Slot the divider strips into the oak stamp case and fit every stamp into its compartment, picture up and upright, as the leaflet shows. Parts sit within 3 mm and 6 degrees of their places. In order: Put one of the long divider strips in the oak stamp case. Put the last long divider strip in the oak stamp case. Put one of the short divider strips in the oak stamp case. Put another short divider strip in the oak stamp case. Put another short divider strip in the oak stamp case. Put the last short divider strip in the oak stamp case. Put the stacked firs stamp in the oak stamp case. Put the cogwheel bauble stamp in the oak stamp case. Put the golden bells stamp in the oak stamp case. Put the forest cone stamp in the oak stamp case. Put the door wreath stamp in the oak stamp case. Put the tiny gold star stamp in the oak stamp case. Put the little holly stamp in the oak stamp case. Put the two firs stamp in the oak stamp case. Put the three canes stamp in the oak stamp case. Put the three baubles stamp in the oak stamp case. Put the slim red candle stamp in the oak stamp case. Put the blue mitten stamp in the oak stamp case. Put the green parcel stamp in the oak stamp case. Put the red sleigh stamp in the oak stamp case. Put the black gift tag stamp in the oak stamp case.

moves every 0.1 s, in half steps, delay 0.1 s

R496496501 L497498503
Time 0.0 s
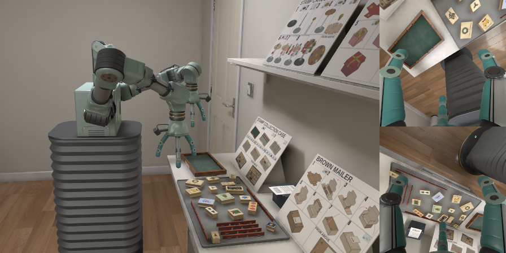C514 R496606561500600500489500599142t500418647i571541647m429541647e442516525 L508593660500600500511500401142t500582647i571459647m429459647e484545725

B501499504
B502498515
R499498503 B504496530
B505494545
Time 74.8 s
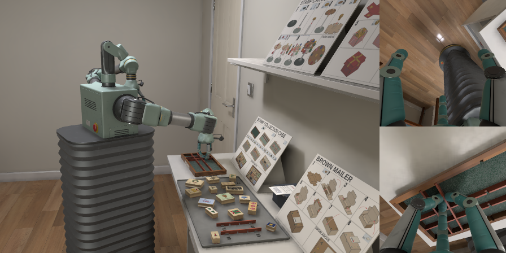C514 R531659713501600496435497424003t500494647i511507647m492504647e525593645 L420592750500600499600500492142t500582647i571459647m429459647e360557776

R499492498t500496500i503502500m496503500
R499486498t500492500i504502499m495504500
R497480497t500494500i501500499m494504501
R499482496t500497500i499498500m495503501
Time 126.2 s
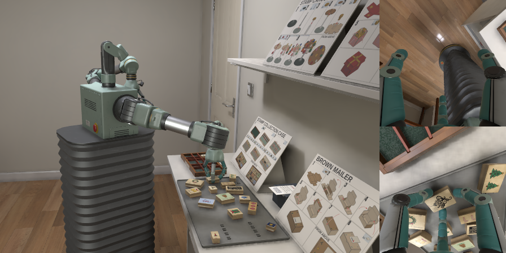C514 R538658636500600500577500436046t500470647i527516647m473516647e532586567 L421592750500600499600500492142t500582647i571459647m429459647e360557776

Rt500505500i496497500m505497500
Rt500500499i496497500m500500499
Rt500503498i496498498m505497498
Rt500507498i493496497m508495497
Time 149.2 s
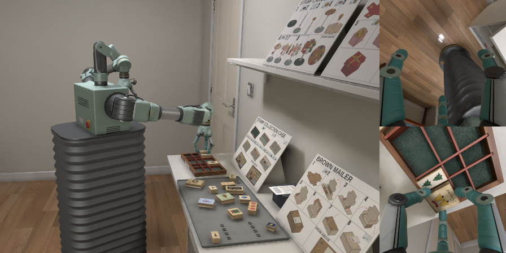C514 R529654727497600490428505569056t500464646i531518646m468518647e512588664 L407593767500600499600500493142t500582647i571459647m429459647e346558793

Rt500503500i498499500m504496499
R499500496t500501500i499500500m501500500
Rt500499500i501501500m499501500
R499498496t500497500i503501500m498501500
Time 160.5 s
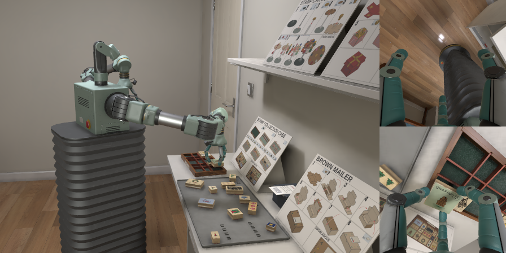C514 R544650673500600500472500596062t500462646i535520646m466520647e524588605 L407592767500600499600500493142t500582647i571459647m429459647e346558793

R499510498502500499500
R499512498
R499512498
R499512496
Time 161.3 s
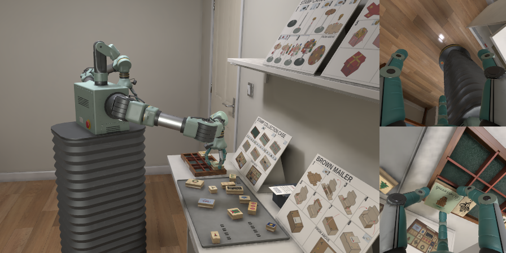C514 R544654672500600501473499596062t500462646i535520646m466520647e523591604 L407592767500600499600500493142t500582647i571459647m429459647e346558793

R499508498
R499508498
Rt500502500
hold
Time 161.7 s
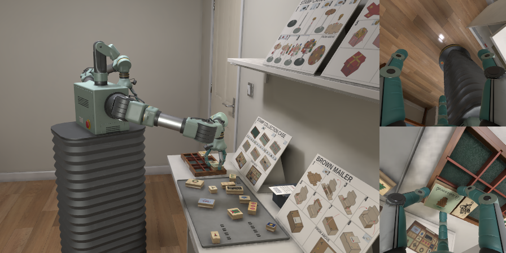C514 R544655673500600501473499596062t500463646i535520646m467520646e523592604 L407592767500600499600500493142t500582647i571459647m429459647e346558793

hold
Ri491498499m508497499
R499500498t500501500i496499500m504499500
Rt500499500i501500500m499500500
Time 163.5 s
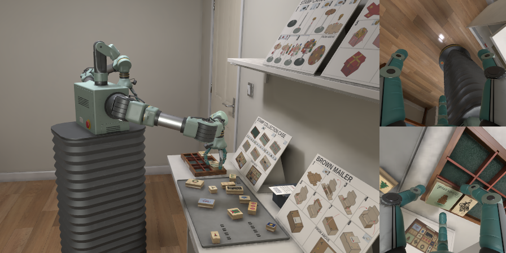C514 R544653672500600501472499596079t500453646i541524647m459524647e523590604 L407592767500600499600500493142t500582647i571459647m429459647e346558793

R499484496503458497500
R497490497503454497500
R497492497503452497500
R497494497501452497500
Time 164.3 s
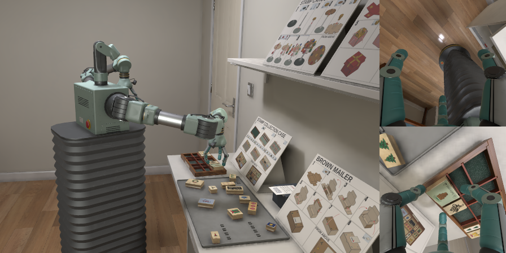C514 R544650672501600504432498573079t500453646i541524647m459524647e524586602 L407592767500600499600500493142t500582647i571459647m429459647e346558793

R497498497501454496500
R497498497501454496500
R497498497501454496500
R499498496503456495500
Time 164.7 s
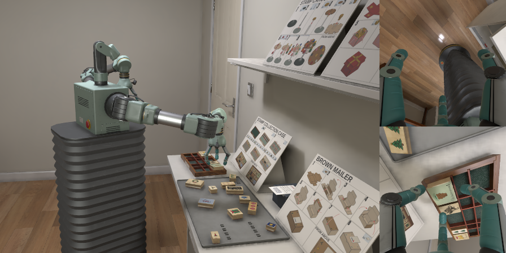C514 R543649672503600505416499554079t500453646i541524647m459524647e524585601 L407592767500600499600500493142t500582647i571459647m429459647e346558793

R499498496503456495500
R499496496503456495500
R497496499501456496500
R497496499501456496500
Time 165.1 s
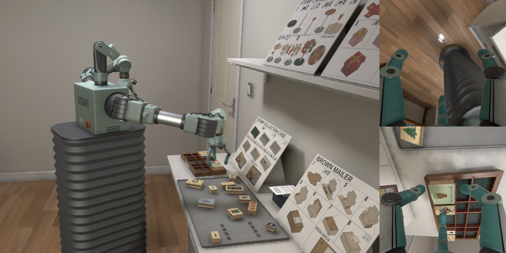C514 R543649672504600507405501531079t500453646i541524647m459524647e524584599 L407592767500600499600500493142t500582647i571459647m429459647e346558793

R497498499501458496500
R497498497501462496500
R497498497501468496500
R497500499501478496500
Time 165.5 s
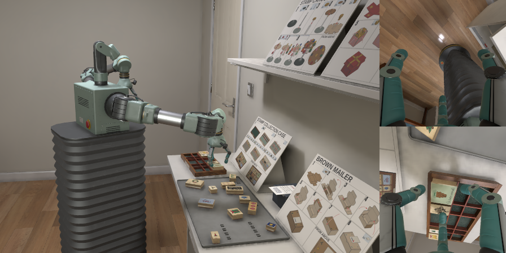C514 R543649672504600508400504508079t500453646i541524647m459524647e524583599 L407592767500600499600500493142t500582647i571459647m429459647e346558793

R499504498499488498500
R499506498
hold
hold
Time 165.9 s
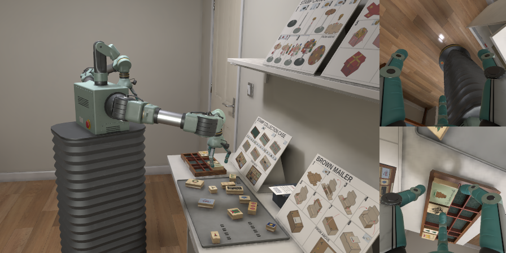C514 R543650672505600508400505499079t500453646i541524647m459524647e524583598 L407592767500600499600500493142t500582647i571459647m429459647e346558793

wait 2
R497498499
R497500499
hold
R501500502
hold
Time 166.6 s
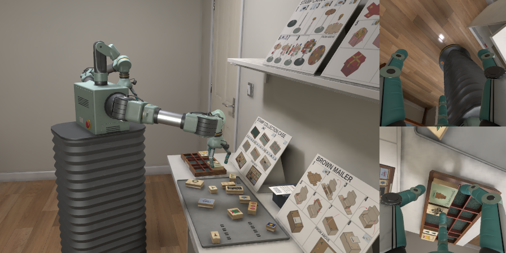C514 R543651672505600508400505499079t500453646i541524647m459524647e523584599 L407592767500600499600500493142t500582647i571459647m429459647e346558793

R501498504
R501498504
R502498506
R502498506
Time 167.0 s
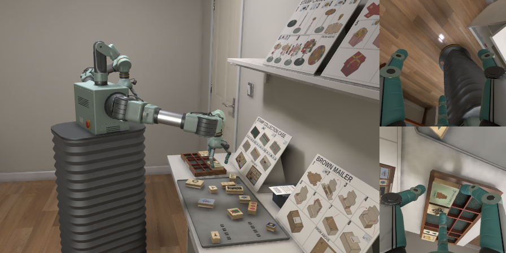C514 R544651672505600508400505499079t500453646i541524647m459524647e524584599 L407592767500600499600500493142t500582647i571459647m429459647e346558793

R502498506
Ri499500500
R501498502
hold
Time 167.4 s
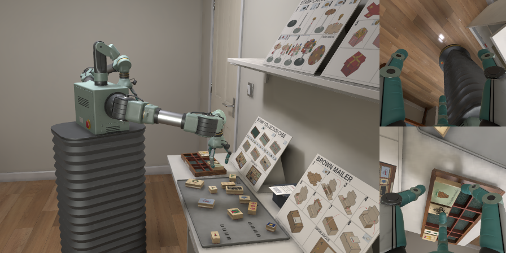C514 R544651673505600508400505499080t500453646i543524647m459524647e524584600 L407592767500600499600500493142t500582647i571459647m429459647e346558793

hold
hold
R496496495
R495494491
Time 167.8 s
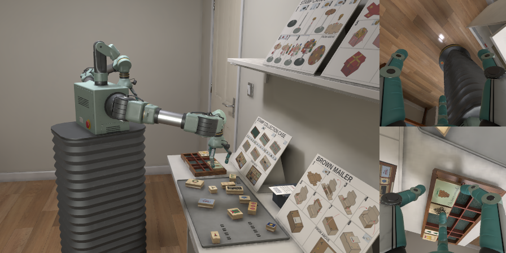C514 R544651674505600508400505499079t500453646i541524647m459524647e524584601 L407592767500600499600500493142t500582647i571459647m429459647e346558793

R494492489
R494490489
R495492491
R496492493
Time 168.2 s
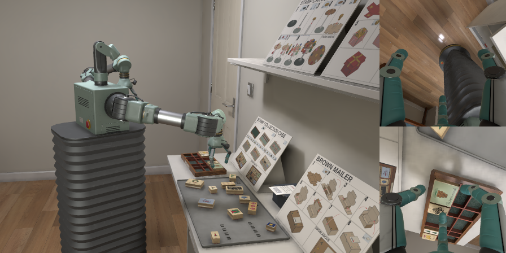C514 R544650672505600508400505499079t500453646i541524647m459524647e524583599 L407592767500600499600500493142t500582647i571459647m429459647e346558793

hold
hold
hold
hold
R495486491t500502500i497498500m503498500e501486496
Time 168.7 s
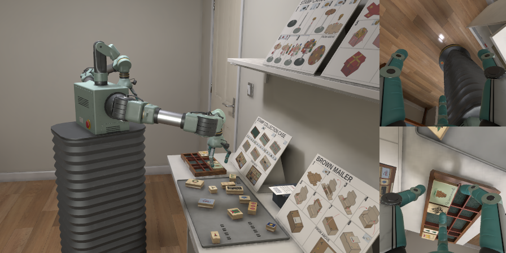C514 R543650672505600508400505499079t500453646i541524647m459524647e524583599 L407592767500600499600500493142t500582647i571459647m429459647e346558793

R487474481500502500500t500506500i492495499m508495499
R472464454500506500500t500502500i497498500m503498500
R456464424499512503500t500499500i502501500m498501500
R439470392496522506500
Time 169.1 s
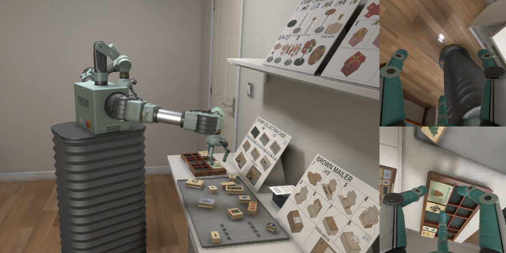C514 R541646668505600508400505500069t500456646i536521646m464521646e523581596 L407592767500600499600500493142t500582647i571459647m429459647e346558793

R425480369494528506500
R416490355492534507500
R413498352492536507500
R417506359492534507500
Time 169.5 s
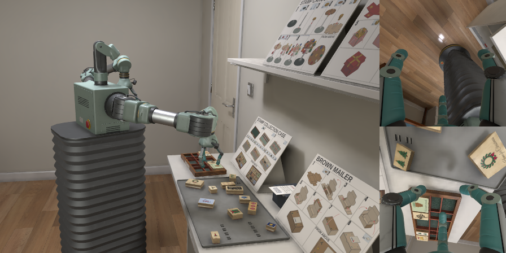C514 R530643648503600505401503515076t500455646i540523646m460523647e517578579 L407592767500600499600500493142t500582647i571459647m429459647e346558793

R424518371494530506500
R438532396495522504500
R452544419495514504500
R468546449
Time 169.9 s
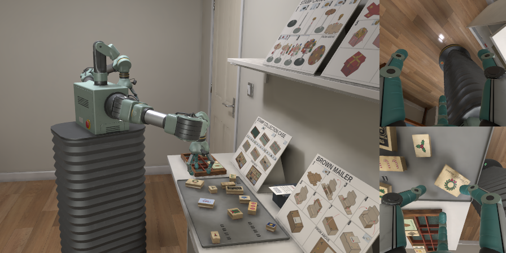C514 R518647628501600501405501531076t500454646i540523646m460523647e506577561 L407592767500600499600500493142t500582647i571459647m429459647e346558793

R482540472
R492526488500502500500
hold
hold
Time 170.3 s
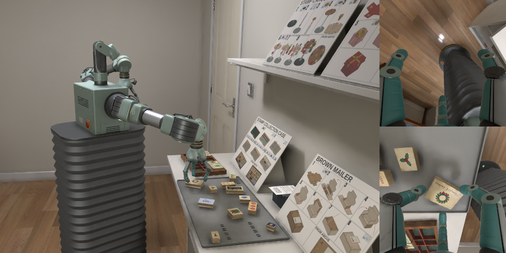C514 R515653623500600500406500533076t500454646i540523646m460523647e502577556 L407592767500600499600500493142t500582647i571459647m429459647e346558793

hold
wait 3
R501498502
hold
hold
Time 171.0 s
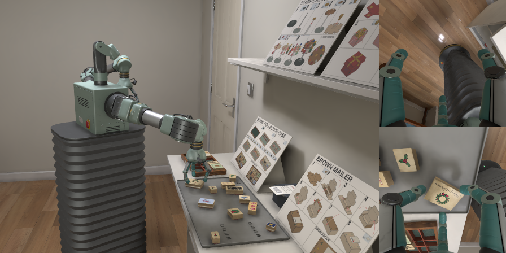C514 R515654623500600500406500533076t500454646i540523646m460523647e502577556 L407592767500600499600500493142t500582647i571459647m429459647e346558793

R498498501
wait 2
R498502501
R498508501
R500514500
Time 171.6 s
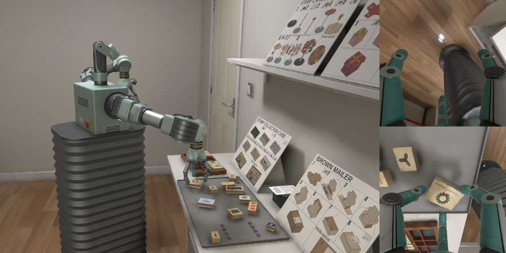C514 R515654624500600500406500533076t500454646i540523646m460523647e502577556 L407592767500600499600500493142t500582647i571459647m429459647e346558793

R499516498
R499516498
R497514499
R497510499
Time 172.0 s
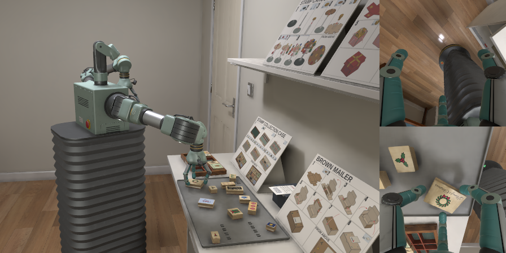C514 R516657624500600500406500533076t500454646i540523646m460523647e503578557 L407592767500600499600500493142t500582647i571459647m429459647e346558793

hold
hold
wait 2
Rt500505500i496497500m504498500
hold
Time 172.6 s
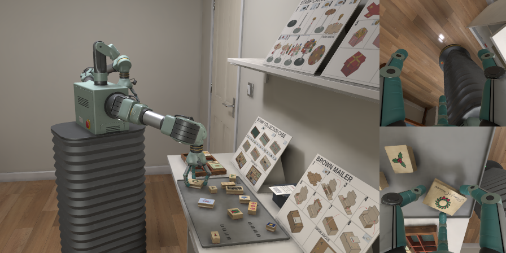C514 R516658624500600500406500533076t500454646i540523646m460523647e503579557 L407592767500600499600500493142t500582647i571459647m429459647e346558793

Rt500505500i496498500m504498500
Rt500505500i496498500m504497500
Rt500499500i496498500m504497500
Rt500499500i499500500m501500500
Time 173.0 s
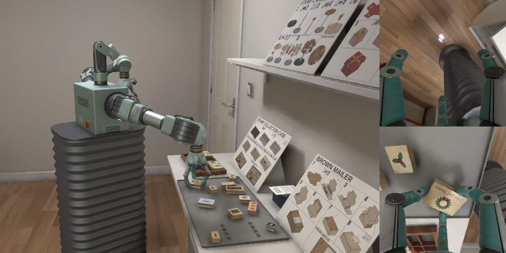C514 R516658624500600500406500533065t500460646i535520647m465520647e503579557 L407592767500600499600500493142t500582647i571459647m429459647e346558793

Rt500503499i496498499m504498499
Rt500507499i492496498m508496498
R498490501
R498474501
R501448510
R504420524
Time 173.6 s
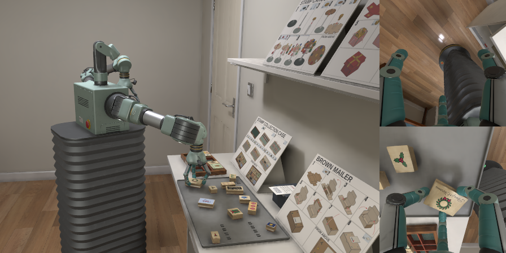C514 R516656624500600500406500533062t500462646i535520646m466519646e503578557 L407592767500600499600500493142t500582647i571459647m429459647e346558793

R513408557500508500500
R524412597499520498500e566492584
R531434633499538498500
R539460656499552496500
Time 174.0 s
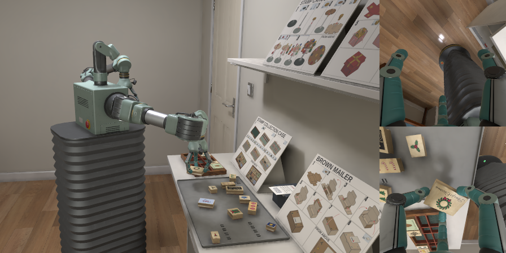C514 R518643633501600500408501539062t500462646i535520646m466519646e507577562 L407592767500600500600500493142t500582647i571459647m429459647e346558793

R541480668498564494500
R540492672499572492500
R540496672499578492500
R540496672501578491500i492497499m508498499
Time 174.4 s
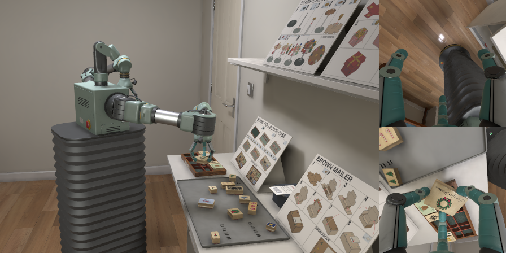C514 R525640660503600498426504568062t500462646i535520646m466519646e521579587 L407592767500600499600500493142t500582647i571459647m429459647e346558793

R538500666501574491500
R536504659504564492500
R531512639504552492500
R527522613504538494500
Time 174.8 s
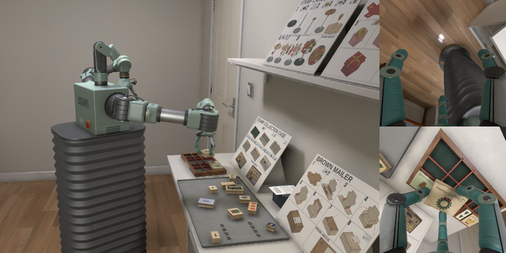C514 R532640686506600497458506591062t500463646i535520646m466520647e526582614 L407592767500600499600500493142t500582647i571459647m429459647e346558793

R521528582503526495500
R514532550
R506530525
R503524508
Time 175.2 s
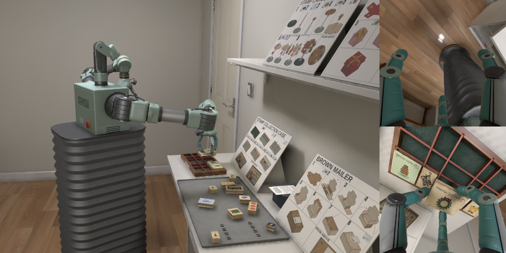C514 R535645700508600496472506596062t500463646i535520647m466520647e525585631 L407593767500600499600500493142t500582647i571459647m429459647e346558793

R501514502i491498498
R501508497
hold
R499502496
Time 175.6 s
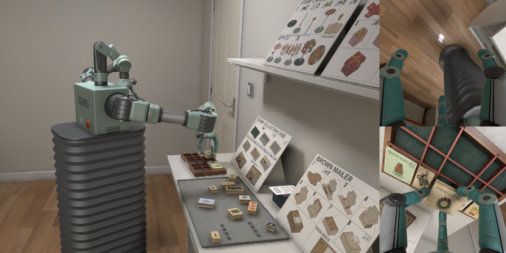C514 R536648701508600497472506596062t500463646i534520646m466520647e524588632 L407592767500600499600500493142t500582647i571459647m429459647e346558793

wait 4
Rm509498498
hold
R499496496
Rt500502500i492498499
hold
hold
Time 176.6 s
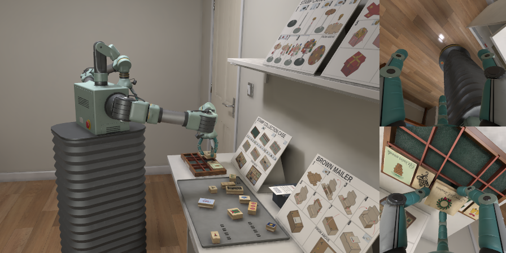C514 R536648700508600497472506596062t500463646i534520646m466520647e524588632 L407593767500600499600500493142t500582647i571459647m429459647e346558793

R499498496
R501502496498500507500i491498498
R503506495496500514500
R503510497496500518500
